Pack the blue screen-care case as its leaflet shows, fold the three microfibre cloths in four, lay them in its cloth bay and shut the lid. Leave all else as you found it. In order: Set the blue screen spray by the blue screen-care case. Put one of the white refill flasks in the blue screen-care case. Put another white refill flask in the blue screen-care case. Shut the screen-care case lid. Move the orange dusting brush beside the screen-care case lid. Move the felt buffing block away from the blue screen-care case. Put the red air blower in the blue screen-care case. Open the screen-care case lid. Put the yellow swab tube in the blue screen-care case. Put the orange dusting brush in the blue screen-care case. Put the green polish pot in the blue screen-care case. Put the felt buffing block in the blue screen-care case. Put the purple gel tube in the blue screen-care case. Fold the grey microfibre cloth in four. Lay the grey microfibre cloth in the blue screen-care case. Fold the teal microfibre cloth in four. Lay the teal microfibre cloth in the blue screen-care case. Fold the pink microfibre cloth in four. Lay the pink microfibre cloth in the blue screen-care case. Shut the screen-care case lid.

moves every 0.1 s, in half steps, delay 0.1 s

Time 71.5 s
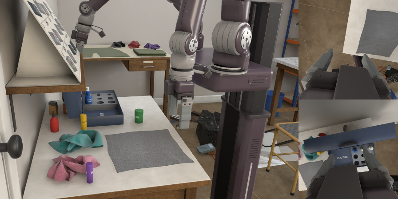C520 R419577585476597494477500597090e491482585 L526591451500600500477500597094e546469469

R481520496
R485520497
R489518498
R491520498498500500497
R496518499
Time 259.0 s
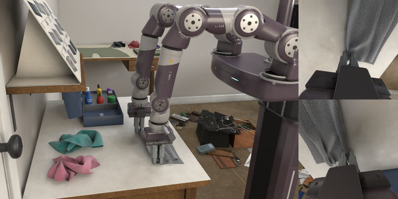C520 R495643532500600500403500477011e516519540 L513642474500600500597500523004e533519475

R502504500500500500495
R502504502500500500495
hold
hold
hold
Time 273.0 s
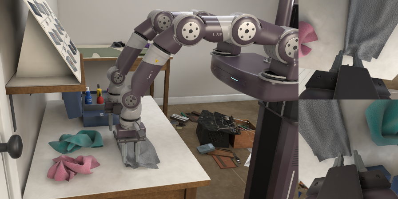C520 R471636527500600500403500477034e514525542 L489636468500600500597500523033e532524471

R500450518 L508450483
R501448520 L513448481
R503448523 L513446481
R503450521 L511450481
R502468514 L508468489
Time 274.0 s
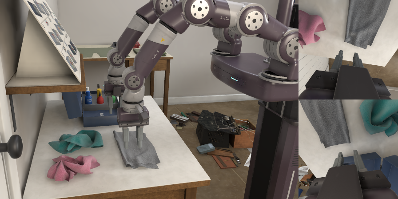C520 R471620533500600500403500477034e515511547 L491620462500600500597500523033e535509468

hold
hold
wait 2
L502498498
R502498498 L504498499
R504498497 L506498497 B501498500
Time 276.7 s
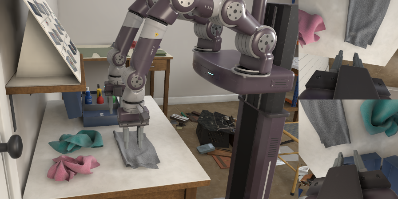C520 R471620533500600500403500477034e505504551 L492620462500600501597500523033e524501472

R521498481 L521498481 B508488500
R520498483 L522498485 B507489500
R520498485 L520498487 B507490500
R518498488 L518498488 B506491500
R515498490 L516498488 B505492500
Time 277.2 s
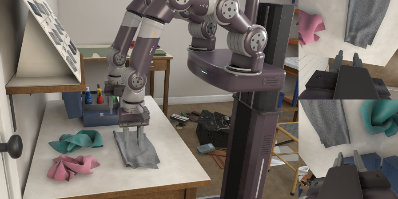C520 R471620533500600500403500477034e503503553 L491620462500600500597500523033e521500473

R513498492 L513498490 B504494500
R511498493 L511498493 B504495500
R509498493 L507498495 B503496500
L504498497
hold
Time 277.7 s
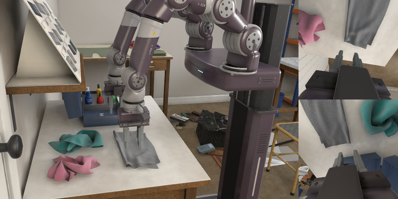C520 R471620533500600500403500477034e501503553 L491620462500600500597500523033e519500474

R504498501
hold
hold
hold
hold
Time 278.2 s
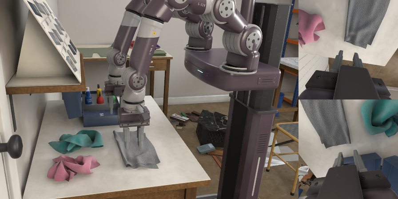C520 R471620532500600500403500477034e501503553 L492620462500600500597500523033e519500474

hold
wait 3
R512500498498514502503 L498500512502514500503
R525502495497526504500 L495504524502526498500
R531502494496532503500 L494506527503532496500
R529500496496532503500 L492506527504532499504
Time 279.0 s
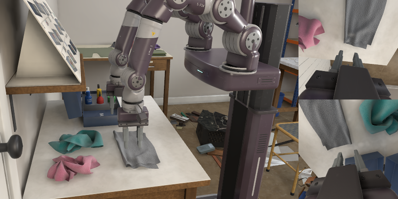C520 R473621532498600499401498486037e502502552 L491620464501600501599499514033e518500475

R529502494496534503500 L492506529504532499500
R529502494496534503500 L494506527504532499500
R529502494496532503500 L494504527504532499500
R529502494497532504500 L494504527504532499500
R529502494497532504500 L492506527504532499500
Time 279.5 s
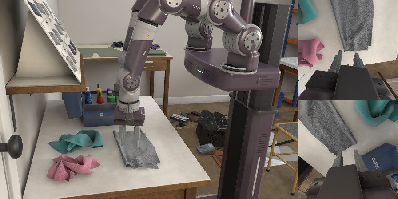C520 R481621530494600497402495516037e506500550 L489622471504600504599497484037e516503478

R529502494496532503503 L492506527504532499503
R529502494496532501500 L494506527504532497500
R529502494496534501500 L494504527504532499500
R527504492496534503500 L492504527504532499500
R528504490496532503500 L495506526504532499500
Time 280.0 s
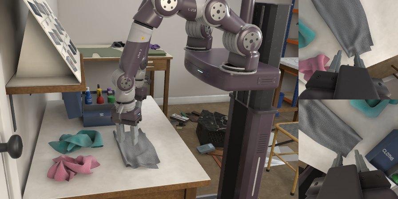C520 R487622528490599496411493545040e511499547 L487624478508600506590496456040e513505483

R526504489496532503500 L495506526504532499500
R524504487496534503500 L492504527504532499500
R527506481493534505500 L492506527504532499503
R528508473491532505503 L494506527504532499500
R529508467491532505500 L495506526502532498500
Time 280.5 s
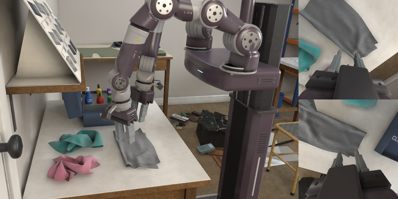C520 R494624524485599496428492569040e520502546 L484626484512599507572496431040e511509487

R525510461491532505500 L493506525502532498500
R522510458491530505500 L493506525504532497500
R520512456489530505500 L492504527504532499500
R520512456489532507500 L495504526504532499500
R520510456489532507503 L495506526504532499503
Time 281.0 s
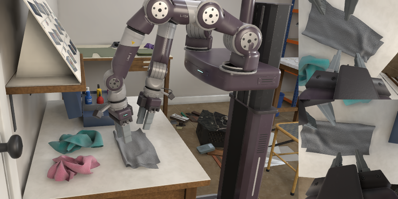C520 R499627513478597494452495587043e530509544 L482628491516599506549498413043e508512492

R520510456489530505500 L493506525504532499500
R519514460491528505500 L493508525504528499500
R511526475494518503500 L496520516502518498500
R505538493 L501534506
R502540500 L502540502
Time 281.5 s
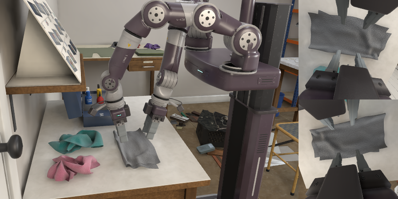C520 R504632503471596493475500597046e536518541 L481631496519598505525500403046e507517496

R502536502 L502536502
R502528502 L502530502
R502522502 L502522502
R502516500 L502516502500500502497
R502512502 L502510500
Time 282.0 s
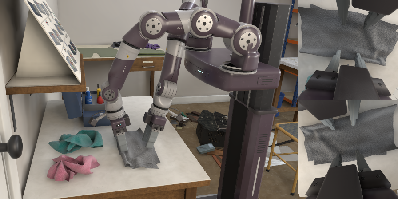C520 R504641503472596493475500597046e536527540 L481641497519598505525500403046e505525496

L502504500500500500500
L502500500500500500509
hold
hold
L502500502
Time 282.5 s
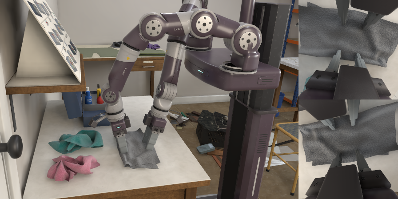C520 R504642502471596493475500597046e536528539 L481642497519598505524500403045e505526496

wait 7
R502502502500500500490 L502500502500500500490
L502502502
hold
hold
R502502502500500500490 L502502500500500500490
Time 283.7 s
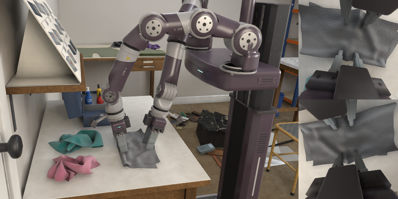C520 R504642502471596493475500597036e536528539 L481642497519598505524500403036e505526496

R502502502500500500490 L502502500500500500490
Le514516504
R500502502500500500490 L502502502498498500490
R500502502500500500490 L502502502498498500490
R502502502500500500503 L504502501500500498500
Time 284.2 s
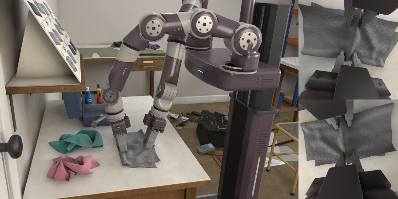C520 R504642503471596493475500597016e536528539 L480642497519598505525500403016e505526496

L504502501500500498503
L502502500500500500500
hold
hold
R502502502500500500490 L502502502500500500490
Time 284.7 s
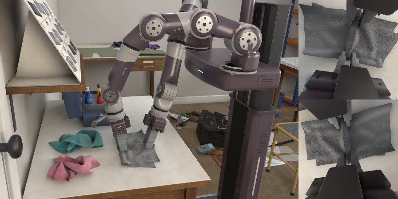C520 R504642502471596493475500597019e536528539 L480642497519598505525500403019e505526496

hold
hold
L504502501
R502502502500500500495 L504502501500500500494e514516502
L504502501500500498494
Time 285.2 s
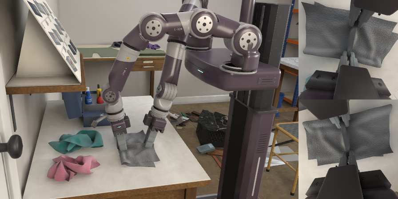C520 R504642502471596493475500597004e536528539 L480642497519598505525500403005e505526496

L502502500
hold
hold
L502502500500500500490
hold
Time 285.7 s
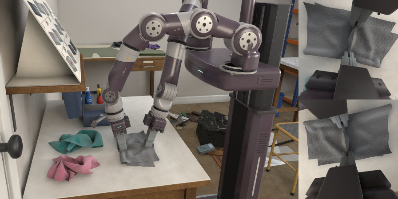C520 R504642502471595493476500597004e536528539 L480642497519598505525500403003e505526496

hold
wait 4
R502486502 L504486501
R504468503500498500500 L504468501
R504456503 L504458503500498500500e512466502
R505454505 L506456503e514466502
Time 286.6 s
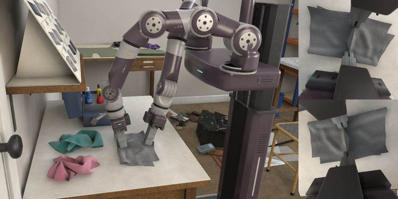C520 R504638502471595493475500597004e536525540 L481638496519598505525500403003e505523496

R505456505 L506454503
R504458503500498500500 L504454501
R504460503 L504460501500498500500
R504460503 L502460500
R504474503 L502474502
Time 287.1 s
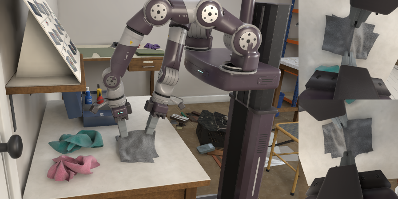C520 R505627503471595492474500597004e537515542 L482627497519598505526500404003e509513496

hold
hold
hold
R502498502500498500500
hold
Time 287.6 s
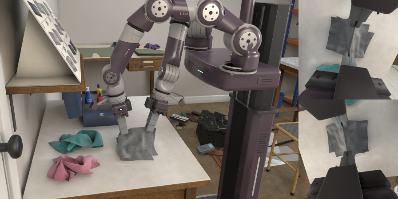C520 R505625503471596492474500597004e538512543 L482625497519598505526500404003e509511496

hold
L502498502
hold
L502498502
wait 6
R503478508500494500500 L503476504500492500500
R504456517500486500500 L507454505500486500500
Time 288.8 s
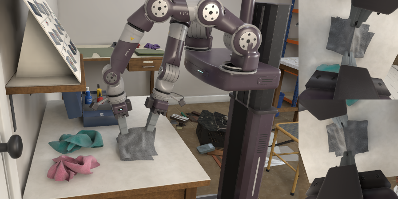C520 R505625503472596492473500596004e538512543 L482625497519598505527500404003e509511497

R505446521500482500500 L507444505500482500500
R505448521502484500500 L509446505500482500500
R502448518502484500500 L507448505500482500500
R499448520500482500500 L507448507500484498500
R499452522500482500500 L505452509500484498500
